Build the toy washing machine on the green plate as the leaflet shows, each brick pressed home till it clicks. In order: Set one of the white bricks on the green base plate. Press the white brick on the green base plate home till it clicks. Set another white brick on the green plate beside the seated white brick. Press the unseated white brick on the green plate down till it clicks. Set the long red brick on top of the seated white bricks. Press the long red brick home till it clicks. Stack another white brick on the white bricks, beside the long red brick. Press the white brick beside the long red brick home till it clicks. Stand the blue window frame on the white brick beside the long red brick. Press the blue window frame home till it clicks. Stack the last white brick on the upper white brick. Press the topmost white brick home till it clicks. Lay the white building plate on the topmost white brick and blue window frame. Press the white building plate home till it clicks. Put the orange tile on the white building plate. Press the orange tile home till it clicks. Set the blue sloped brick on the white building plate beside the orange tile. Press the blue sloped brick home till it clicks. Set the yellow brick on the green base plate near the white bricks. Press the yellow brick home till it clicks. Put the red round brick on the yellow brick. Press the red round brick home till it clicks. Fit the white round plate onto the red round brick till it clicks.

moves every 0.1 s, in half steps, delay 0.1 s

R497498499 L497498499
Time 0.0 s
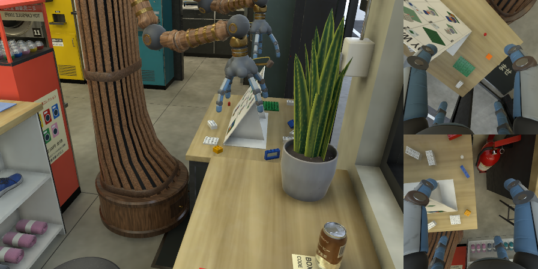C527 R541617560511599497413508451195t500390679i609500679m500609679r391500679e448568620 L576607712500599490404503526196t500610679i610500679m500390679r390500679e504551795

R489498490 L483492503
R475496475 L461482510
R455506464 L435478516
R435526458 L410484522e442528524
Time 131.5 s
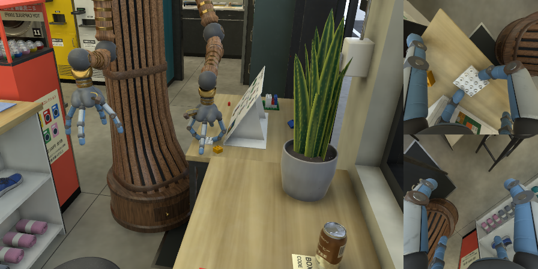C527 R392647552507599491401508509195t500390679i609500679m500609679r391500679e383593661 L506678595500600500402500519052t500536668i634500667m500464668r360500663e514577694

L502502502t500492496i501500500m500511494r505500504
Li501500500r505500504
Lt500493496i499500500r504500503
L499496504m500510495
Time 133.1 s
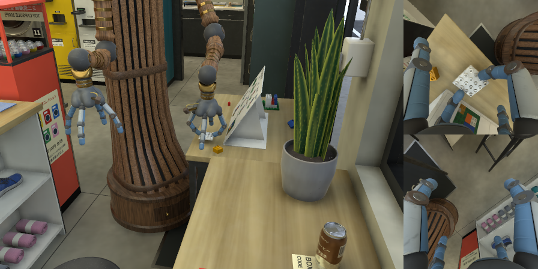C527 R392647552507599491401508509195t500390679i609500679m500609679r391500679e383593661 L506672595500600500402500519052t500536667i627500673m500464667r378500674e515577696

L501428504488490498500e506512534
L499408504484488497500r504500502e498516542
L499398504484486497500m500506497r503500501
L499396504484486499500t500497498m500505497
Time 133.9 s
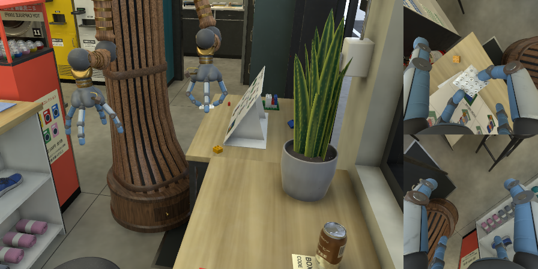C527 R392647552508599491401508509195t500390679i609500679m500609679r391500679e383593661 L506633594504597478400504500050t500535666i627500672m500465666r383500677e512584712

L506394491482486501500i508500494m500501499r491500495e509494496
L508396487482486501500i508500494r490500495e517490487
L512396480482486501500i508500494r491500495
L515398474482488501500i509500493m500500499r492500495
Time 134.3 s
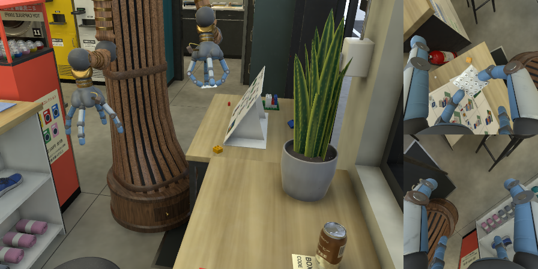C527 R392647552507599491401508509195t500390679i609500679m500609679r391500679e383593661 L508610591507593465401503489050t500535665i631500670m500465666r373500671e514584712

L518404467482488501500t500500499i508500494r493500495
L524408458482486501500i507500494r493500495e537472462
L532418447479488502500t500501500i507500494r494500496e542468459
L538432436479488502500r495500496e536468460
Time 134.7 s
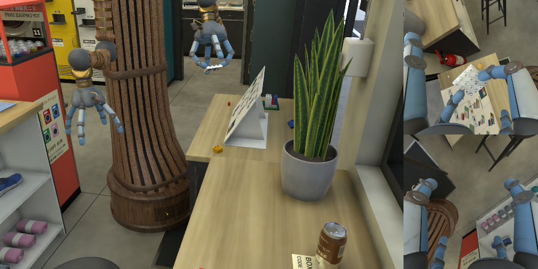C527 R392647552507599491401508509195t500390679i609500679m500609679r391500679e383593661 L513588583511588453402500478050t500535665i638500665m500465665r364500666e520579704

L544452427480488500500t500501501i508500493m500499500r492500493e527470460
L547468419480488500500i509500492m500499501e522472465
L557486419480488500500m500498501e517480475
L569496431478488498500i505500496e510488488
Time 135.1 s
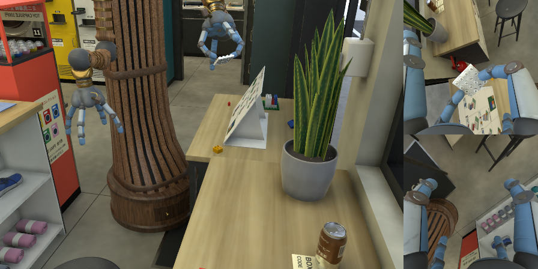C527 R393647552507599491401508509195t500390679i609500679m500609679r391500679e383593661 L522576566515581443405495469052t500536665i642500661m500465665r356500659e527572695

L582500472480488496500i504500497e505504515
L591500516482486497500i502500498e501518541
L583500556488486498500e492530555
L569500580496486499500e485532558
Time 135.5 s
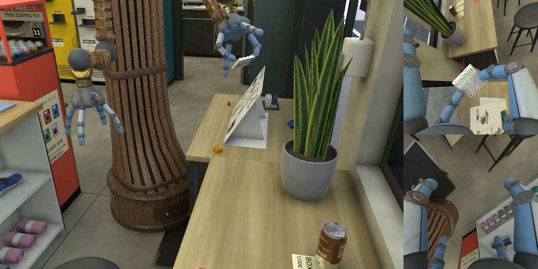C527 R393647552507599491401508509195t500390679i609500679m500609679r391500679e383593661 L540576557522572434408492461053t500536666i646500657m500463666r354500657e529572697

L559500590498484500500i502500498e480532557
L550500594500484500500m500501499e471532558
L545502598500486500500e464532554
L541502599502486500500e460532552
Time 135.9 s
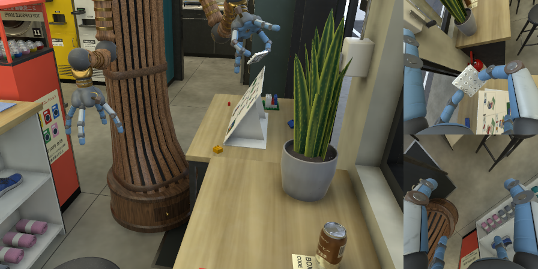C527 R393647552507599491401508509195t500390679i609500679m500609679r391500679e383593661 L554575576529570435413491451053t500536666i644500659m500463666r354500657e524579711

L538502602502484498500e455530547
L536500602502484498500e449526544
L535500602502486500500e444524539
L533502601502486500500m499501500e441520534
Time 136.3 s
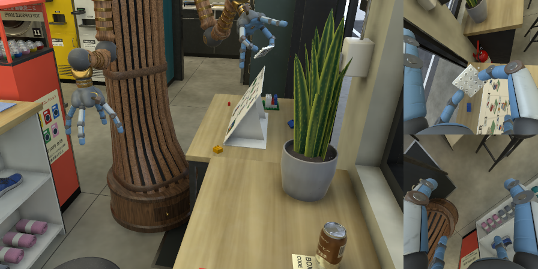C527 R393647552507599491401508509195t500390679i609500679m500609679r391500679e383593661 L563575598536570439419491442053t500536666i644500659m500464665r354500657e512586723

L532502603502484498500e440518530
L532500603504484499500
L533502601506484501500m500500501
L535502602509482504500
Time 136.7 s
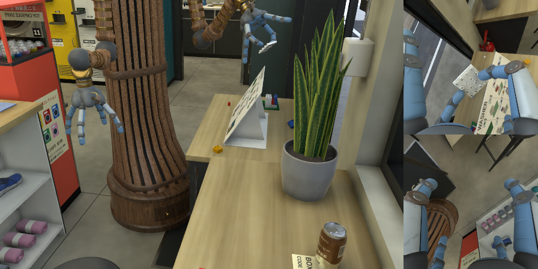C527 R393647552507599491401508509195t500390679i609500679m500609679r391500679e383593661 L571575621543570443426492433052t500536666i644500659m499465665r354500657e498591730

L535504602513482506500
L535506602517484509500m501500500
L535510602518484511500
L535516600516484513500
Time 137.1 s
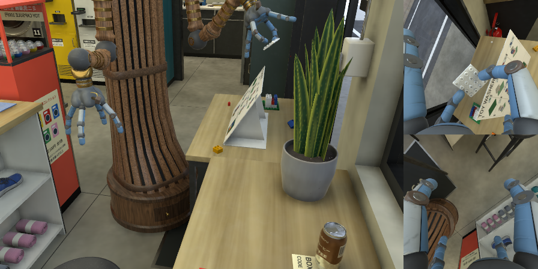C527 R393647552507599491401508509195t500390679i609500679m500609679r391500679e383593661 L579576643546576455435494424052t500536666i644500659m499464666r354500657e493592732

L533522597516484513500
L531528597516484513500
L532538595516484515500
L532546591514484515500m500500499
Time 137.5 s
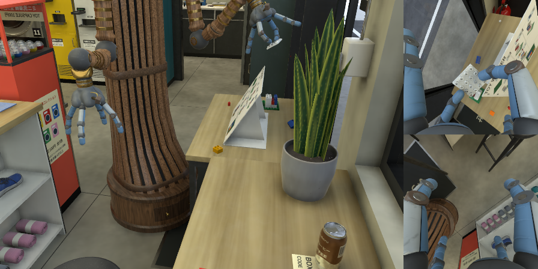C527 R393647552507599491401508509195t500390679i609500679m500609679r391500679e383593661 L587581665543585469445497417052t500536666i644500659m500464666r354500657e495592734

L529556585514484515500
L527564578511484516500
L524572571509484516500
L521580565509486516500
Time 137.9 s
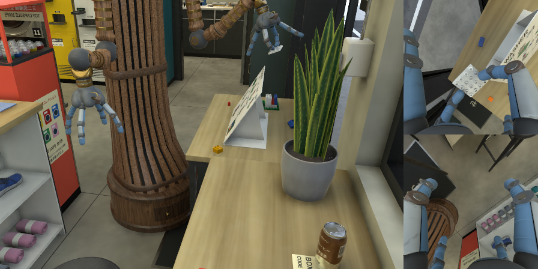C527 R393647552507599491401508509195t500390679i609500679m500609679r391500679e383593661 L593594685535592481455499411052t500536666i644500659m500464666r354500657e494592736

L519586554509486518500
L516590546507486518500
L514594537505486515500
L511598530503486517500
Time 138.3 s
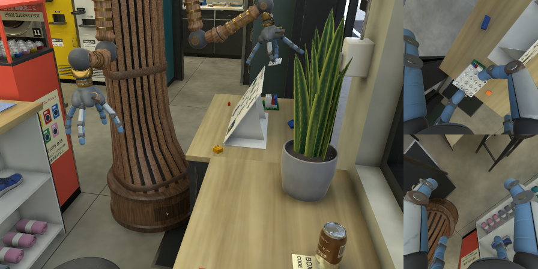C527 R393647552507599491401508509195t500390679i609500679m500609679r391500679e383593661 L598614697524597490465499406052t500536666i644500659m500464665r354500657e493592737

L508600524503484517500
L507600518505484517500
L504600511505486515500
L501596506503488515500e523496508
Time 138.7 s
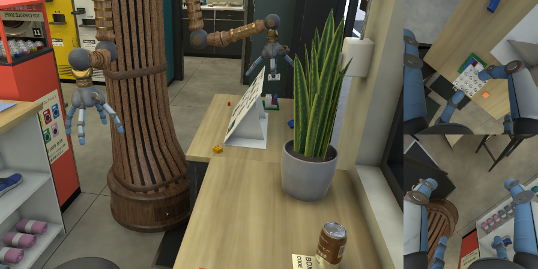C527 R393647552507599491401508509195t500390679i609500679m500609679r391500679e383593661 L600637703511599496477498403052t500536666i644500659m500464665r354500657e496592737

L499578504502490513500e523496510
L501558504503492509500m500499500
L498542500501496504500
L498530500500498500500
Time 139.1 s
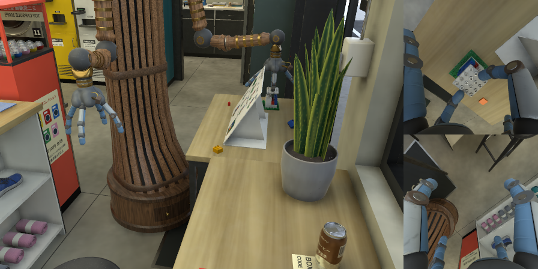C527 R393647552507599491401508509195t500390679i609500679m500609679r391500679e383593661 L600655704501600499485499401052t500536666i644500659m500464666r354500657e501591739

L498514500
L498502502500500500500
Lm500501501
hold
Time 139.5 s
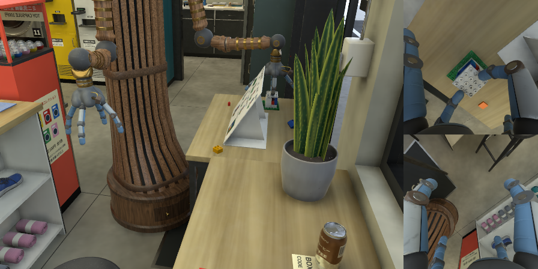C527 R393647552507599491401508509195t500390679i609500679m500609679r391500679e383593661 L600660704500600499486499401053t500536666i644500659m500463665r354500657e501591739

hold
hold
L498498500
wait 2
L498498502
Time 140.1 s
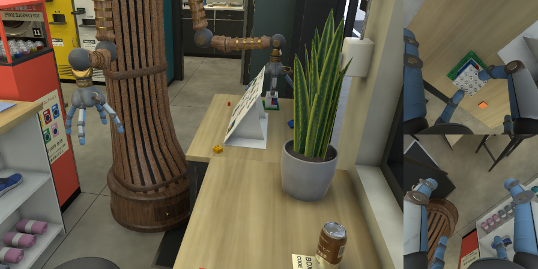C527 R393647552507599491401508509195t500390679i609500679m500609679r391500679e383593661 L600660704500600499486499401052t500536666i644500659m500464666r354500657e501591739

Lm500500499
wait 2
Lm500499500
L498502500
L496504499
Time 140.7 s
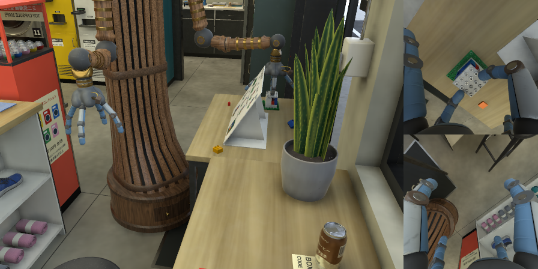C527 R393647552507599491401508509195t500390679i609500679m500609679r391500679e383593661 L600660704500600499486499401052t500536666i644500659m500464666r354500657e501591739

L496506499
L498506500
L498506500
L498504500
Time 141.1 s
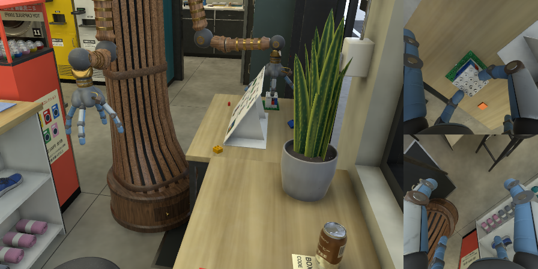C527 R393647552507599491401508509195t500390679i609500679m500609679r391500679e383593661 L599661703500600499486499401053t500536666i644500659m500464666r354500657e501591739

L498502502
L500500502
hold
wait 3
Lt500500501m500500501
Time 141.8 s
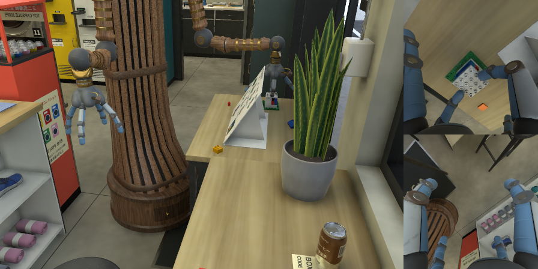C527 R393647552507599491401508509195t500390679i609500679m500609679r391500679e383593661 L599662703500600499486499401052t500536666i644500659m500464666r354500657e501591739

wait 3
Lm501501500
hold
hold
Lt500501500
hold
hold
Lm500500499
hold
hold
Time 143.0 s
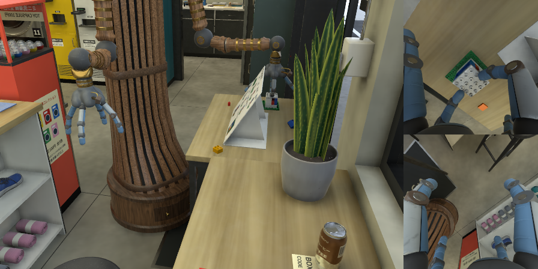C527 R393647552507599491401508509195t500390679i609500679m500609679r391500679e383593661 L599662703500600499486499401052t500536666i644500659m500464666r354500657e501591739

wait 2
L498498502t500501502m500499502
L498496502t500506507m500493510
Lt500513514m500487516
L500496500t500510512m500487515
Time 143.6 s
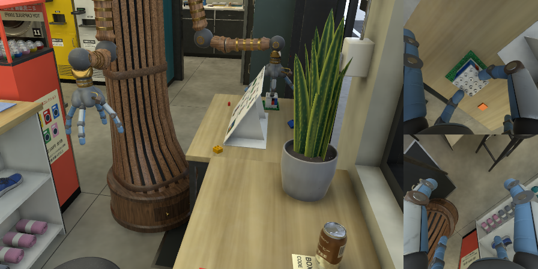C527 R393647552507599491401508509195t500390679i609500679m500609679r391500679e383593661 L599661703500600499486499401055t500537668i644500659m500463668r354500657e501591739

L500494500t500504506m500494507
L498490502m500501499
L498490502t500498499m500503497
L498488502
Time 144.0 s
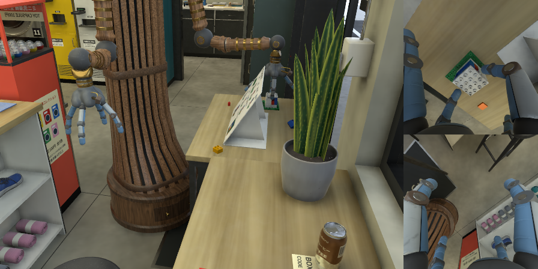C527 R393647552507599491401508509195t500390679i609500679m500609679r391500679e383593661 L599661703500600499486499401076t500547680i644500659m500452681r354500657e501591739

L500482502m500501499
L500480502
L500486500
hold
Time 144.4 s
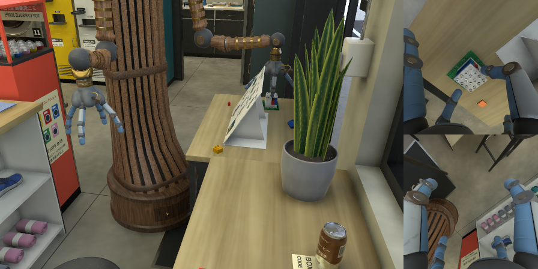C527 R393647552507599491401508509195t500390679i609500679m500609679r391500679e383593661 L599657703500600499486499401072t500545679i644500659m500454679r354500657e501591739

hold
L498500502
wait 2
L498500502t500495493i502500498m500506493
L498502502t500491488m500511485
